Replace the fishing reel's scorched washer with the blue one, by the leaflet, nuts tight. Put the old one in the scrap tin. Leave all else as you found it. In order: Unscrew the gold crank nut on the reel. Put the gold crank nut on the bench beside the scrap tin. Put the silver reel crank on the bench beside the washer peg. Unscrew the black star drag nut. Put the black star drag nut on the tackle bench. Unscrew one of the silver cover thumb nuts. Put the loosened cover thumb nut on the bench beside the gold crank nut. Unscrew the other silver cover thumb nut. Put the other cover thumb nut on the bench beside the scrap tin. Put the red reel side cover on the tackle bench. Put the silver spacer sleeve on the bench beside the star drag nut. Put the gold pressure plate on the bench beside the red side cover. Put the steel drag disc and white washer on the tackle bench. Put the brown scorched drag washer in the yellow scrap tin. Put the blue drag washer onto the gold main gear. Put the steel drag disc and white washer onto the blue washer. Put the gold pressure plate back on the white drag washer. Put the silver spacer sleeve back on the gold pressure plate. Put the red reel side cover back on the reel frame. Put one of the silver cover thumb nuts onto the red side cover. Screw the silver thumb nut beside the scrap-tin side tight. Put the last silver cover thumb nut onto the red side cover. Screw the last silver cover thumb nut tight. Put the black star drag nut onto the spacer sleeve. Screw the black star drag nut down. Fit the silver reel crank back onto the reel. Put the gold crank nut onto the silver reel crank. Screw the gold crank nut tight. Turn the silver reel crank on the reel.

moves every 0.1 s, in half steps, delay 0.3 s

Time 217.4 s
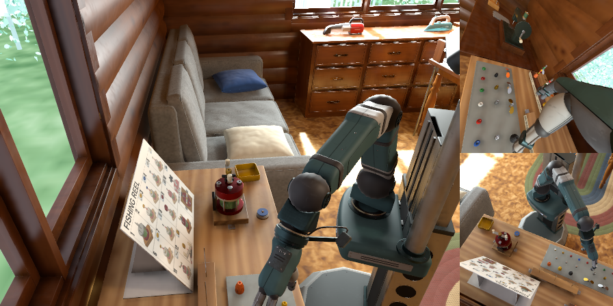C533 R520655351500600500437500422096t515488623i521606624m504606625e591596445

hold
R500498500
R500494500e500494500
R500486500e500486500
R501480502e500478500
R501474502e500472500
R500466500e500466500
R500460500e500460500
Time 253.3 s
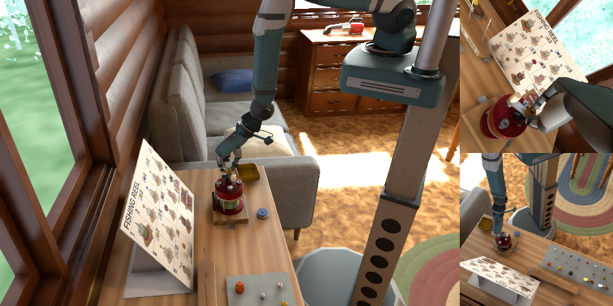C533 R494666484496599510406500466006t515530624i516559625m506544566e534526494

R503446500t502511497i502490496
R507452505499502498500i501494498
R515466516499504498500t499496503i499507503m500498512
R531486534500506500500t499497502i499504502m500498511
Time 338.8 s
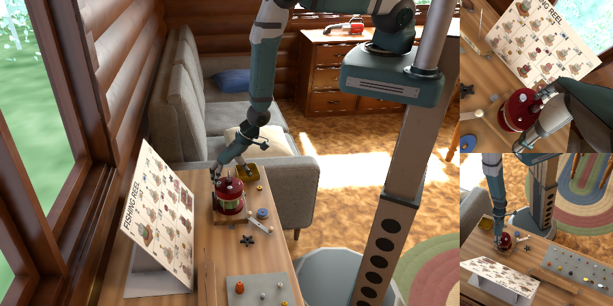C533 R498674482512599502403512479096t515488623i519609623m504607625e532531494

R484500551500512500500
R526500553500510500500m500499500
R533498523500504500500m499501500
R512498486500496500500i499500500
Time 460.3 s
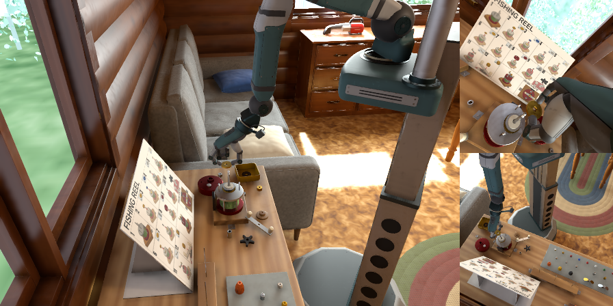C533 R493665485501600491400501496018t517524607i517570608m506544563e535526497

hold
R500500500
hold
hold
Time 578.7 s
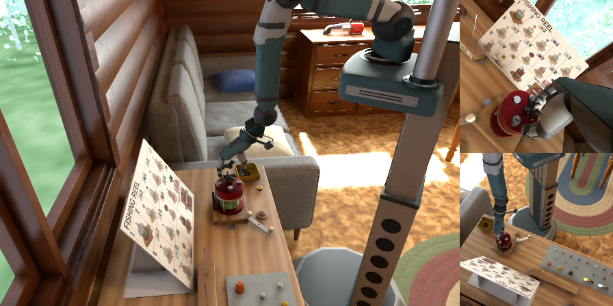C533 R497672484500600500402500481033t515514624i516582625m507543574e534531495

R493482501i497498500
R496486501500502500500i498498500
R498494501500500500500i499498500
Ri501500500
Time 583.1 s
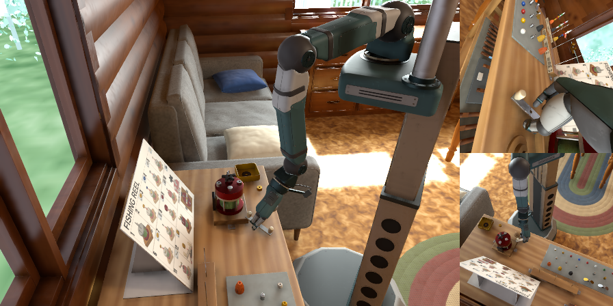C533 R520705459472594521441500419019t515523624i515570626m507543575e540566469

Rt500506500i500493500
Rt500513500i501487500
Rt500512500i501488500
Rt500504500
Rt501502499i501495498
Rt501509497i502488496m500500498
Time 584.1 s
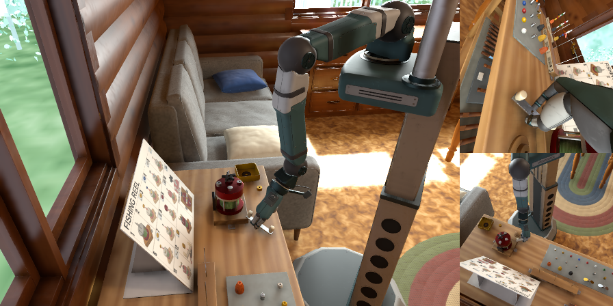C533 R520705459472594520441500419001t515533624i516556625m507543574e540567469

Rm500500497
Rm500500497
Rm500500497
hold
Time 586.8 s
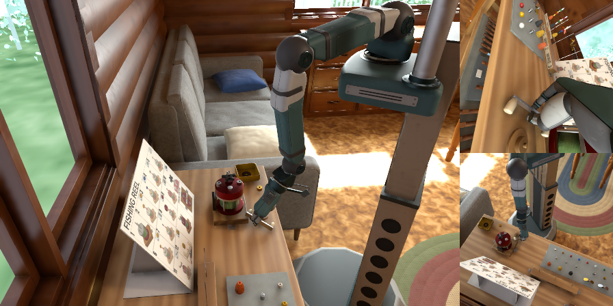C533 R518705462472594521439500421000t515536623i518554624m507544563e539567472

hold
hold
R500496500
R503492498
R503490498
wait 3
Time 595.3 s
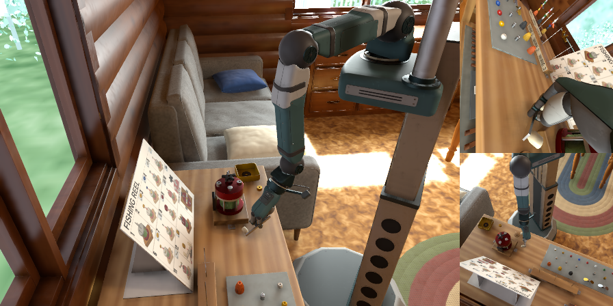C533 R519702453488599511426498432000t506547621i519540621m506545563e541562468

R500518487492510493500i500501501m500499501
R501518494t507499502i499505503m500499500
Rt506488505i497515506m500498503
Rm500498506
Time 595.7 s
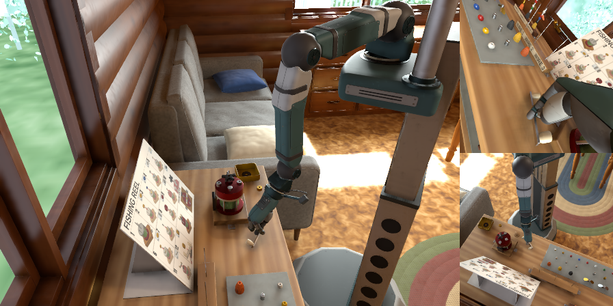C533 R519705447498600502417500444000t509553619i520535619m506546563e542563466

Rm500498508
R501502502m500499508
Rt509487505i498515505m500500503
Rt508478506i497524507m500500503
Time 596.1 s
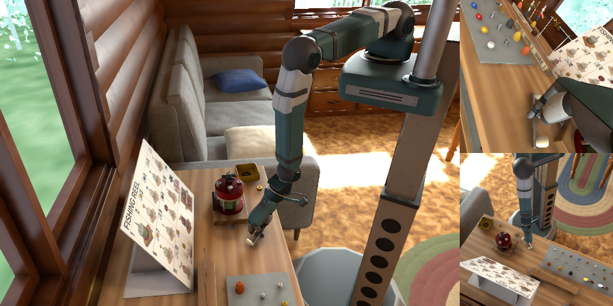C533 R519706447499600502417500445000t506552619i519538621m506544566e542565465

Rt506467506i496533506
Rt505464505i496537505m500500502
Rt509461505i496545504m500500503
Rt513473501i498529499
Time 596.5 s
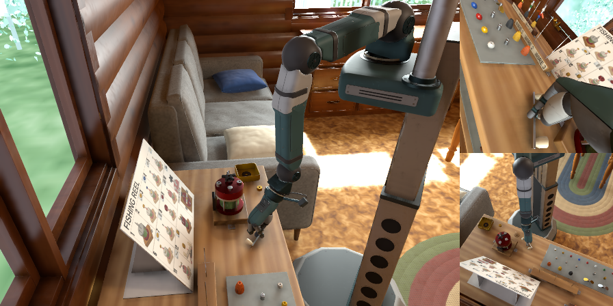C533 R519706447499600502417500445000t506550619i519538621m506544570e542565465

Rt511480499i499510499
Rt510486499i500499500
R503506500500500500500i500496501
Rt506496500
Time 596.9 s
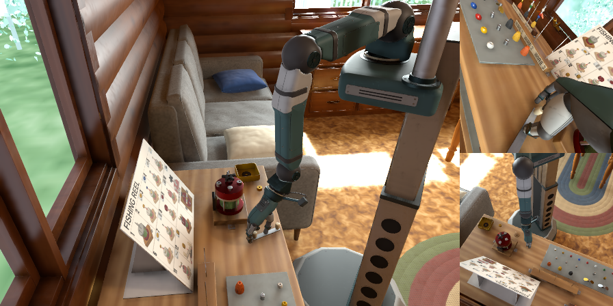C533 R519706447499600502417500444035t513513624i515583625m506543574e542565466

Rt505500501
Rt504503501
Rt502505501
Rt501506501
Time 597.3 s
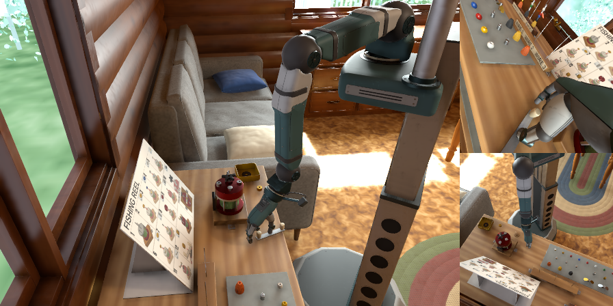C533 R519706447499600502417501444042t519504623i515580625m506543574e542565465

Rt500507501
Rt499509501
Rt499510500
Rt498511500
Rt498511500
Rt498512500
Rt497512499
hold
Rt498510499
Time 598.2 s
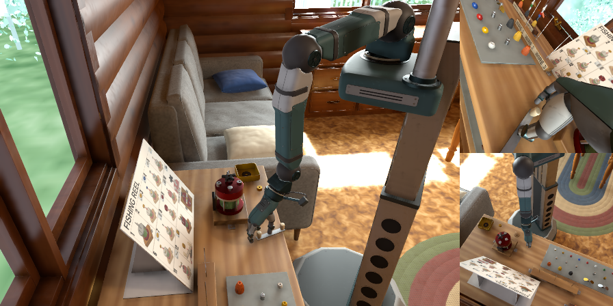C533 R520706447500600502417501445037t518510625i515580625m506543574e542564465

hold
hold
hold
Rt499505500
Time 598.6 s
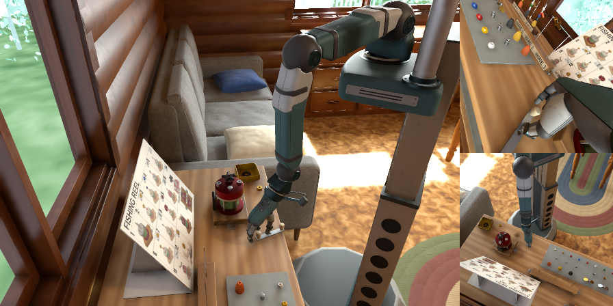C533 R520706447500600502417501445030t515517624i515580625m506543574e542564465

hold
Rt499504500
hold
Rt499503500
hold
R498504501
R498494501t500502500
R498484501
R500478500t500498500
R501480502t500497500
R500488500
hold
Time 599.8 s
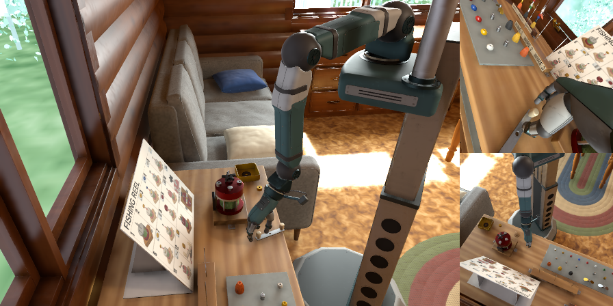C533 R519704447499600502417500444029t515518624i515580625m506543574e542563465

hold
hold
hold
hold
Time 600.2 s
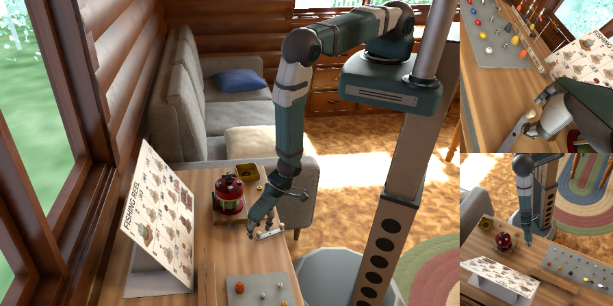C533 R519701447499600502417500444031t514515624i515580625m506543574e542561465

hold
R498488501499502498500
R498478501499504498500
R497474502497504500500
R497478502497504500500
R498486501499504498500
hold
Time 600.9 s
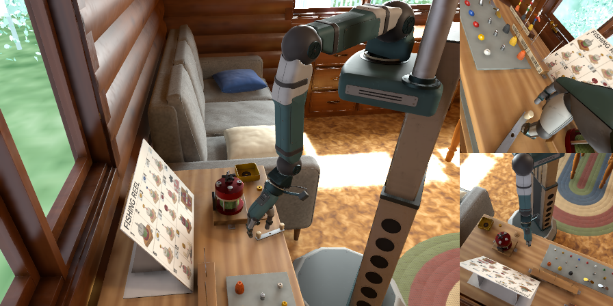C533 R519699447499600501416500446031t514515624i515580625m506543574e542558465

hold
hold
Rt501498500i500501500m500500501
Rt501493501i501508501m499501512
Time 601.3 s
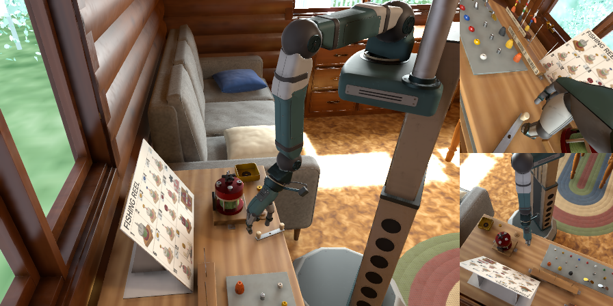C533 R519696447500600500415500447031t514515624i515580625m506543574e542555466

Rt500484501i503517501m498511532
Rt500478499i505521499m498540546
Rt500480498i505517498m499559536
Rm500543516
Rm500525501
Rm500510500
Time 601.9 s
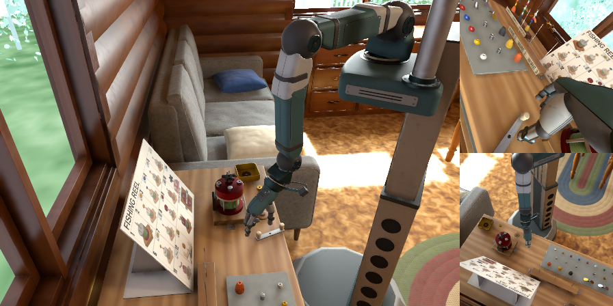C533 R519696447500600500415500447062t515500625i518597626m504556609e542555466

Rm500506500
hold
hold
Rt500517502i500488501m500489500
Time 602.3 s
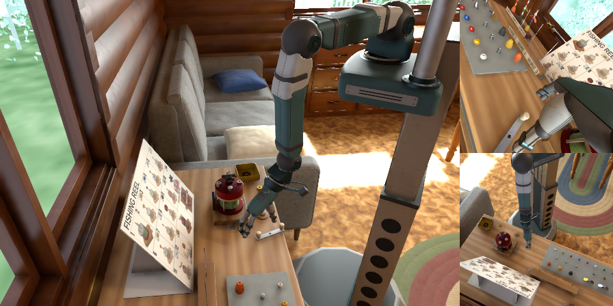C533 R519696447500600500415500447096t515488623i521604625m504604625e542555466

hold
Rt500514501i500489500m500489500
Rt500509499i500491499m500489499
Rt500509500i500490500m500488500
Rt500512500i500489500m500488500
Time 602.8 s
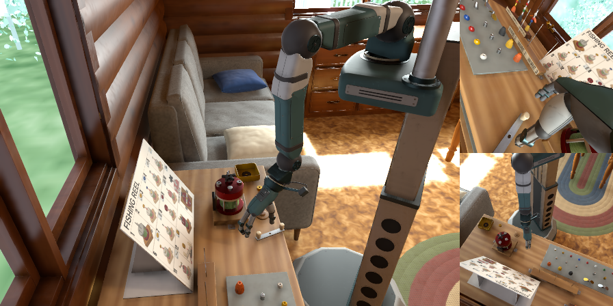C533 R519696447500600500415500447080t515500625i521594626m504597626e542555466

Rt500511500i500488500m500488500
Rt500509500i500488500m500488500
Rt500508500i500494500m500493500
Rt500503500i500496500m500495500
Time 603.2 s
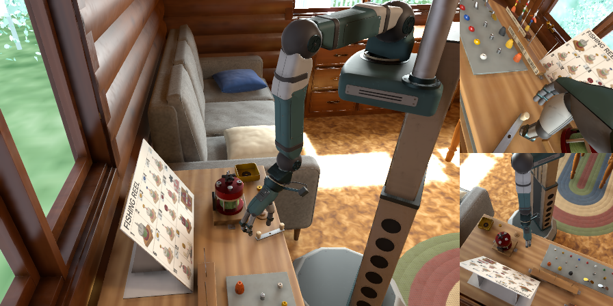C533 R519696447500600500415500447055t515513625i521582626m504583625e542555466

Rt500500499m500499500
Rt500506498i500493498m500497499
Rt500501500i500499500m500499500
Rt500507499i500496499m500498499
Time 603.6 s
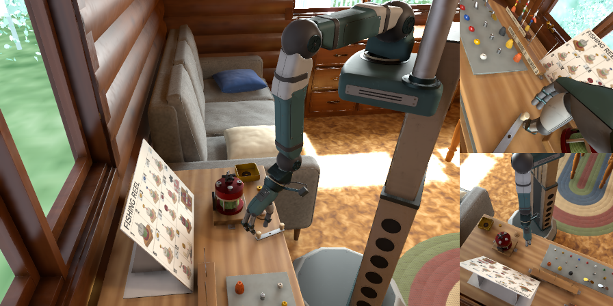C533 R519696447500600500415500447034t515523625i521571626m504572625e542555466

Rt501513497i500492498m500496499
Rt500499500i500502500m500499500
Rm500501501
hold
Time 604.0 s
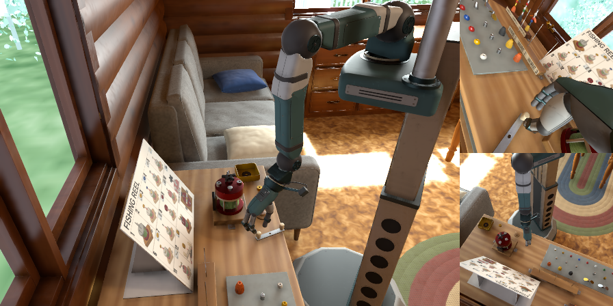C533 R519696447500600500415500447028t515526624i521567625m504570625e542555466

Rt500496501
hold
R500510500
R500530500
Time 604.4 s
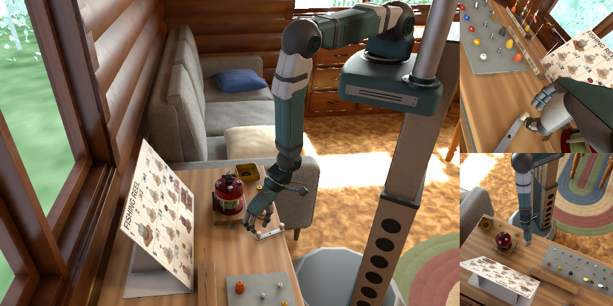C533 R519696447500600500415500447029t515526624i521569625m504569625e542555466

R500542500
R500538500
R501524502
R501510502
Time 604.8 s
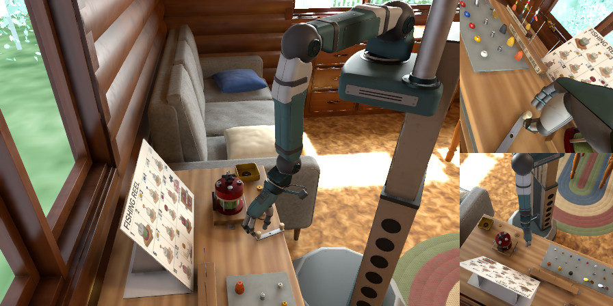C533 R519700447500600500415500447030t515524624i521569625m504569625e542558466

hold
hold
R500500500
hold
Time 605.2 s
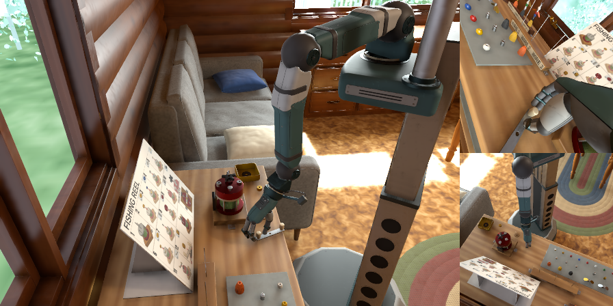C533 R519705447500600500415500447030t515524624i521569625m504569625e542564466

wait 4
Rt500512500i500490500m500488500
Ri500489500
Rt500506500i500495500m500496500
Rt500505498i500497499m500499499
Rt501510497i500494498m500498499
Rt501509498i500495499
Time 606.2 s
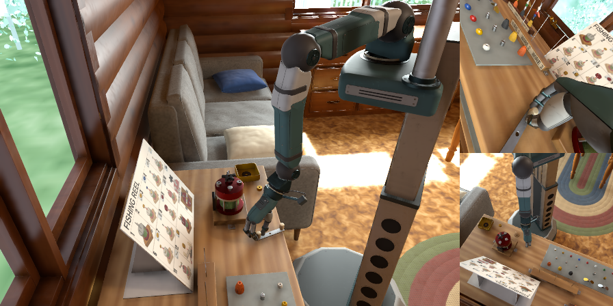C533 R519705447500600500415500447012t515533625i521561625m504559625e542564466

Rt501507498i500495498
Rt501508498i500493498m500498499
Rt501509497i499492497
Rm500498499
Rt501510496i499491497m500497499
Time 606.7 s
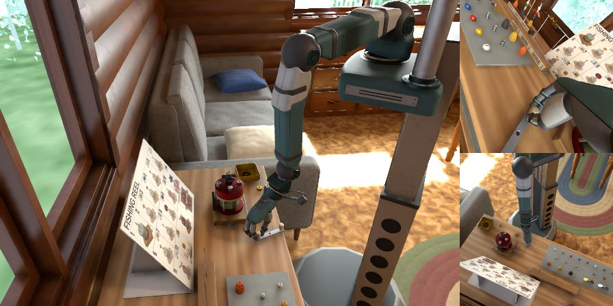C533 R519705447500600500415500447009t515536624i521561625m504559625e542564466

R500498500
R500496500t501511496
R500494500
R497490500
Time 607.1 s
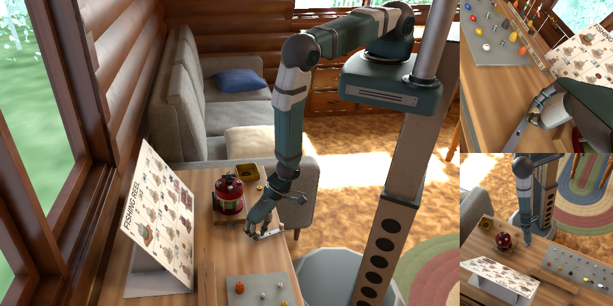C533 R519705447500600500415500447008t515536624i521560625m504558624e542564466

R493484501
R488478501500502500500
R486474501
R481472502502502499500
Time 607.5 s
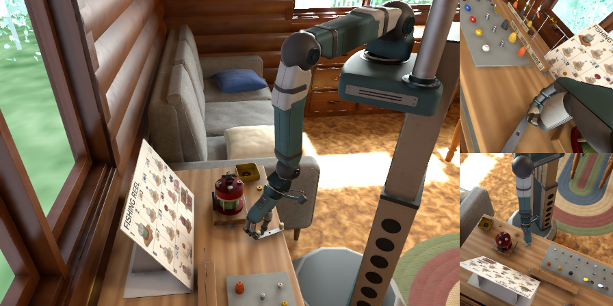C533 R519703447500600500415500447008t515536623i521560625m504557624e542563466

R480472503500504497500
R477474503500504497500
R484480502
hold
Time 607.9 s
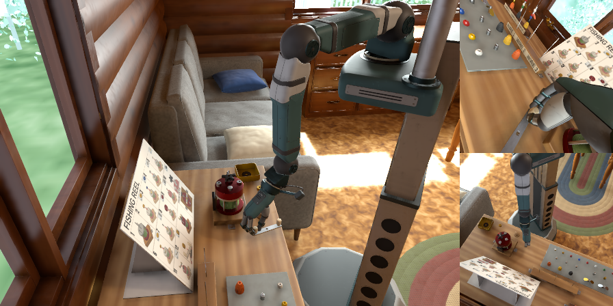C533 R516699447500600500414500448008t515536623i521560625m504557624e541558467

hold
hold
hold
hold
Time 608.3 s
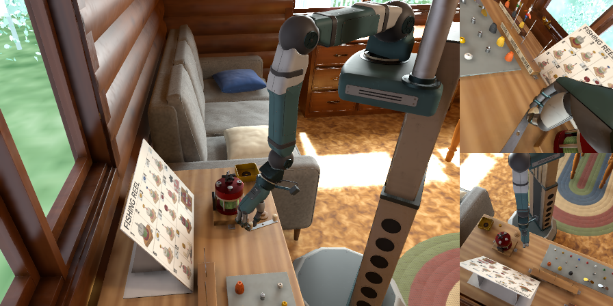C533 R513695448501600501413501450008t515536623i521560625m504557624e540554468

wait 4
R498476501
R498448501
R500418500
R500402503
R492394509502502499500t502513496i500490497m500497499
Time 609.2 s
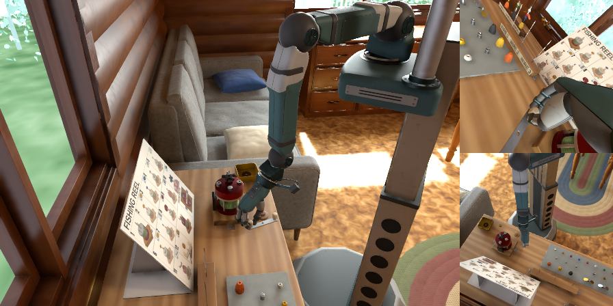C533 R512692448501600501413501450008t515536623i521560625m504557624e540552468

R482396522502506499500t502514495i500489496
R467410539500512500500
R452430555500518500500m501496498
R440454572500522500500
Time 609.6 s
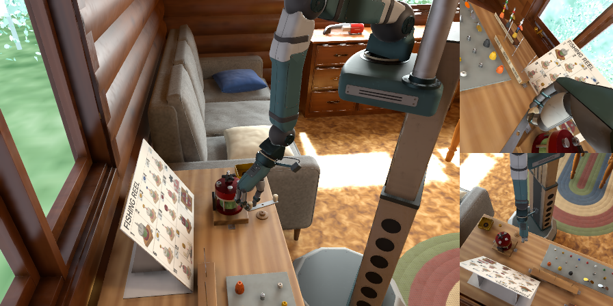C533 R511672449501600501413502451007t515536623i521560625m504557624e542533470

R432472581500524500500
R428484587500524500500
R428490589502522499500
R434496582502520499500
